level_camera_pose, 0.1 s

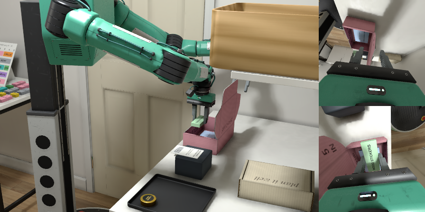R 178 613 1525, -1 100 0, -89 -1 46, 39. L 379 533 1721, -26 82 -51, 90 1 -44, 50. Base. Camera 749, 0 34 94, 100 -1 0
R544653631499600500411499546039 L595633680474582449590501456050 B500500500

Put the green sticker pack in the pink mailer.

R551654642500600501411499546033
